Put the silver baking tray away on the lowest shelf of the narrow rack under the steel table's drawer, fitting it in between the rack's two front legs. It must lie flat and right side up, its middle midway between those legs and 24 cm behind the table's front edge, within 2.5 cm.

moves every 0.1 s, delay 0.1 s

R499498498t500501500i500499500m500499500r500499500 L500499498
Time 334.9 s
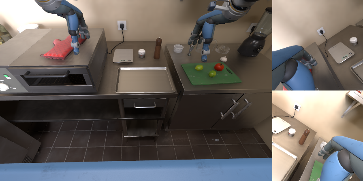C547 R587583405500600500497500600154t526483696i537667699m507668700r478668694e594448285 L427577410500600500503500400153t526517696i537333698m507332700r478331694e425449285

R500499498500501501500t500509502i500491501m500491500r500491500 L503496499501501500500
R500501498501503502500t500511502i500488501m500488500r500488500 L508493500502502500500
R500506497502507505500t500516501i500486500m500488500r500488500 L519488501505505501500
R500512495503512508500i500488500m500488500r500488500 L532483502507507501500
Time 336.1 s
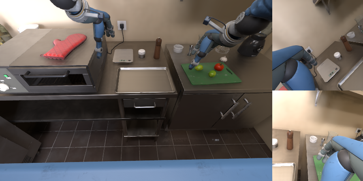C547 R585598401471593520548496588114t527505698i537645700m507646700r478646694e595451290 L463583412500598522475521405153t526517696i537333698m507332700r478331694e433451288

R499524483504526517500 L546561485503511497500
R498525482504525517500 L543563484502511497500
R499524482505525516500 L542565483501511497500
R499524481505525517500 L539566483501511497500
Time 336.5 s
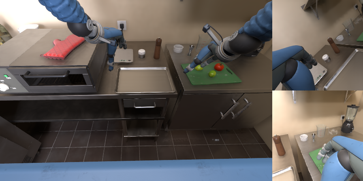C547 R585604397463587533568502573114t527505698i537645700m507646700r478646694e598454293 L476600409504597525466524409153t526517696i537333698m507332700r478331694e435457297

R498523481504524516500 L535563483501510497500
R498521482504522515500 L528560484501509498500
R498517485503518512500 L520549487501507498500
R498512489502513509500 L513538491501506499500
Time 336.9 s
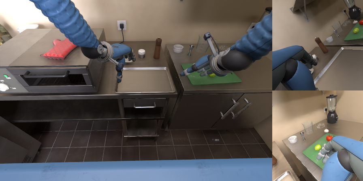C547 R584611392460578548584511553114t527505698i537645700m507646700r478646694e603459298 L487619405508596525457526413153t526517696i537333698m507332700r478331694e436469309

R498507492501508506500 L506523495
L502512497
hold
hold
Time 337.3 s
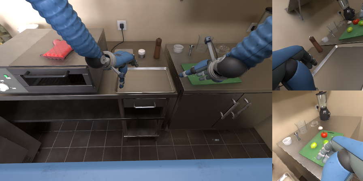C547 R584614390460575553588516545114t527505698i537645700m507646700r478646694e606463302 L490627403510596526454527416153t526517696i537333698m507332700r478331694e437477315

hold
hold
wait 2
R498496499 L498497498
hold
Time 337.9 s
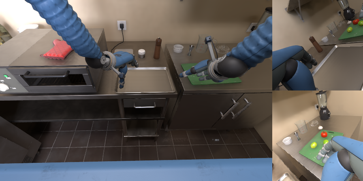C547 R584614391459575553588516545114t527505698i537645700m507646700r478646694e607463301 L490628403510596526454527416153t526517696i537333698m507332700r478331694e436477316

R498496498
hold
hold
hold
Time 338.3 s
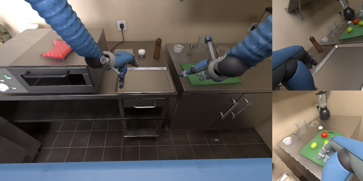C547 R584613390459575553588516545114t527505698i537645700m507646700r478646694e607463301 L490627403510596526454527416153t526517696i537333698m507332700r478331694e436477316

R498500498501501501500t500504500i500496500m500497500r500497500 L499500498
R498502496501504503500t500513500i500488500m500488500r500488500 L499502498
R497505493502508506500t500513500i500487500m500488500r500488500 L499507497500501500500
R497508490503512508500t500512500i500488500m500488500r500488500 L500510497501502501500
R496512487504515511500t500510500i500488500m500488500r500488500 L499513495501503501500
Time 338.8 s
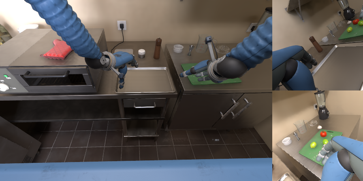C547 R584614390459573555589519541091t527517698i537632700m507634700r478635694e608465303 L490629403510596525454527416153t526517696i537333698m507332700r478331694e436478317

R495515485505518513500t500510500i500488500m500488500r500488500 L498512493501503502500
R495516484506520515500t500509500i500495500m500489500r500489500 L496510487500503502500
R495516483506521515500t500507500i500495500m500495500r500495500 L497506482499503502500
R495516482506520516500t500502500m500497500r500497500 L503504473498503501500
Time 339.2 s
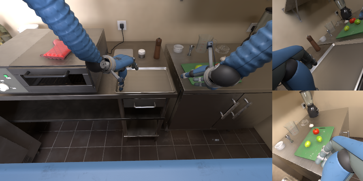C547 R583618386462564567592529525066t527528698i537621700m507620700r478620694e613473308 L489633401509596526450527417153t526517696i537333698m507332700r478331694e436480318

R494516481506520516500t500502500 L511502466497502500500
R494516481506519516500m500498500 L522502460496502499500
R494516481506519516500t500508499i500496499m500497499 L530501457496501498500
R495516482507519516500t500502500i500499500m500499500 L537501458496501498500t502503499
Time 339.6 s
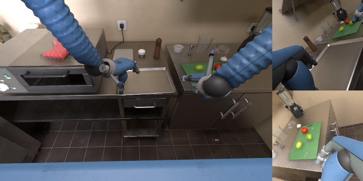C547 R582623381469554578590543506061t527531698i537618700m507618700r478619694e618484315 L493634391510597524448525418153t525516697i537333698m507332700r478331694e440478316

R495516482508519517500t499499500i500501500m500501500 L541500460497501498500t503503499
R494516482508519517500 L544499463497501498500t503503499
R493516481508519517500 L545499466497501498500t503503499
R493515481508519517500 L547500468497501497500e527504496
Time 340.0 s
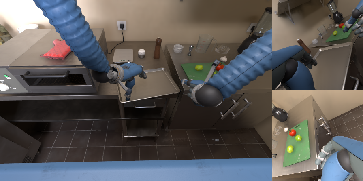C547 R581628377478543588581558492060t526532698i537618699m507618699r478619694e621496321 L506634379512597521448524418153t525517696i537333698m507332700r478331694e451476313

R493515481508518517500 L548499471497501496500e517507501
R492515482509518517500 L549498474497501496500t503502500e509509505
R492515482509517517500 L547496477496500496500t503501500e501510508
R491514482509517517500 L539490484496500496500t502500500
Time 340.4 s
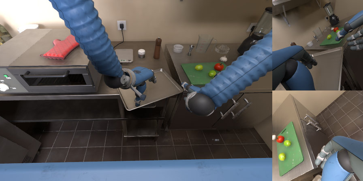C547 R580632372490532594566573482060t526532698i537618699m507618699r478619694e622510326 L521634371515597518448523418153t527520695i537333698m507332700r478331694e457477312

R491513481510517517500 L526484490496500497500t502499500
R490512481510517517500 L507474498497502500500t501499500
R489512481510517517500 L488468503498503502500
R489511483510517517500e497540508 L468463507498504506500t499499500
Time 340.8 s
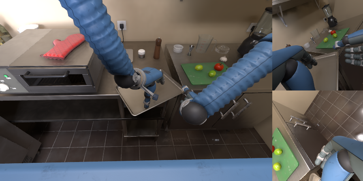C547 R578636367502523597550584479060t526532698i537618699m507618699r478619694e622520329 L529631368516598514448521417153t528518696i537333698m507332700r478331694e457475311

R489510484511516517500e498538507 L453461509498504508500
R488510484511516517500e496536507 L443460509498505510500t498500501
R488510484511516517500e498538505 L439460509498505511500
R488509485511516517500e497537504 L438460508499505512500
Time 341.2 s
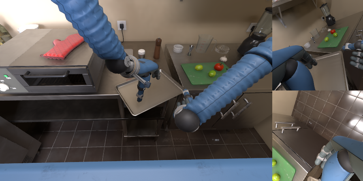C547 R576639363517514597530593481060t526532698i537618699m507618699r478619694e621532332 L518620370509599512443515419153t527518696i537333698m507332700r478331694e449465303

R489509486511516517500 L438460507499505512500
R490507487511514516500 L439460506499505512500
R491507488510512514500 L442462505499504511500
R492505491508509511500 L452469504499503509500
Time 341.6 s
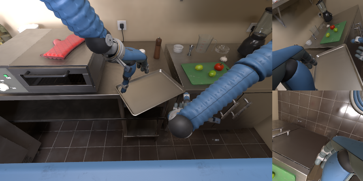C547 R574641358534507594508599490060t526532698i537618699m507618699r478619694e620546334 L497607373497599510437506423153t527518696i537333698m507332700r478331694e435452291

R494503493505506507500 L464477503499502507500
R496501496503503504500 L478486501499501505500
hold
hold
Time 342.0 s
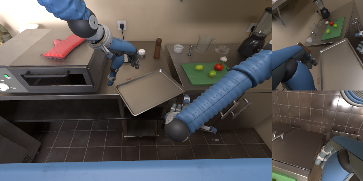C547 R573643356541505591499600495060t526532698i537618699m507618699r478619694e619550334 L486600374491599510434501425153t527518696i537333698m507332700r478331694e431449286

R500499498500500500500 L498498499
hold
hold
hold
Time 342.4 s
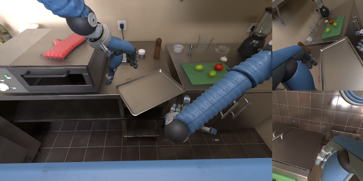C547 R573643356541505591498600496060t526532698i537618699m507618699r478619694e619550334 L485600374489599509435500424153t527518696i537333698m507332700r478331694e432449285

hold
R499498499
hold
hold
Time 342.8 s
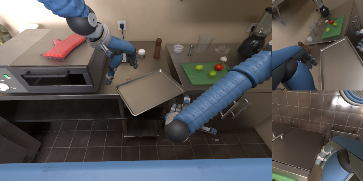C547 R573643356541505591498600495060t526532698i537618699m507618699r478619694e619550334 L485599374489599509435500424153t527518696i537333698m507332700r478331694e432449285

hold
hold
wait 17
R495499499t500504500i500496500m500495500r500495500 L498495499
R490499499 L497491500
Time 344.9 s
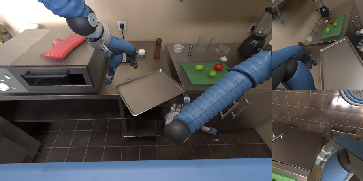C547 R573643356541505591498600495060t526532698i537618699m507618699r478619694e619550334 L485599374489599509435500424153t527518696i537333698m507332700r478331694e432449285

R480499498t500504500i500496500m500495500r500495500 L494483501499501501500
R470499498501501500500t500503500i500496500m500495500r500495500 L492475502498501501500
R460499498t500503500i500496500m500495500r500495500 L490467502497501502500
R453499498t500503500i500496500m500495500r500495500 L489461503497501502500
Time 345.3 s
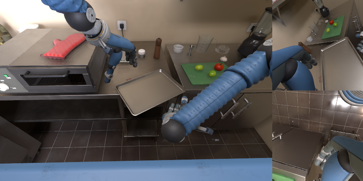C547 R567643356541505591498600496049t526537698i537612699m507611699r478611694e612553336 L483595374488599508434499425153t527518696i537333698m507332700r478331694e429447282

R449500497501501500500t500503500i500496500m500495500r500495500 L488458502
R449500497502501499500t500503500i500496500m500495500r500495500 L488457503498501502500
R448500497t500504500i500496500m500495500r500495500e448515509 L487457502
R448499498502500500500t500504500i500496500m500495500r500495500 L487457502498500502500
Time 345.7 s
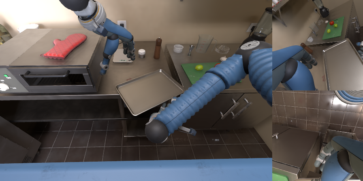C547 R555643355543504590499600496041t527540698i537608699m507605699r478606694e601558339 L481584375487599506433496426153t527518696i537333698m507332700r478331694e427444277

R448499498502500500500t500504500i500496500m500495500r500495500 L487457502
R448499497t500504500i500496500m500495500r500495500e447504504 L488456502499501501500
R450500497501500500500t500504500i500496500m500495500r500495500e444495504 L488456502500501501500
R452500497501500500500t500504500i500496500m500495500r500495500e440485503 L488457501
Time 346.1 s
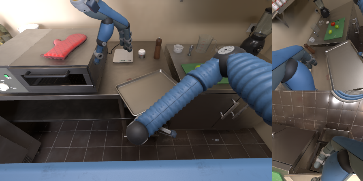C547 R539644355544502590500600498031t527544698i537603699m507599699r478599694e584563341 L477572376485599504433493426153t527518696i537333698m507332700r478331694e423441270

R457501498t500504500i500496500m500495500r500495500e444481501 L488460501
R462501498t500505500i500496500m500501500r500495500e454486499 L490464500501500501500
R467501499500500501500t499505500i500496500r500495500 L493472500
R471502498t499505500i500496500r500500499 L496480499
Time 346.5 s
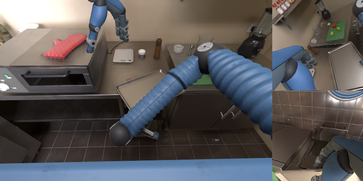C547 R524644354544500590501600500020t527550698i537597699m507595700r478593694e563558341 L473558377485599505432493427153t527518696i537333698m507332700r478331694e419439263

R475502498t500505500i500496500r500501499 L499488500
R478502498t500505500i500496500
R484502499t500505500i500496500
R489501499t500504500i500495500
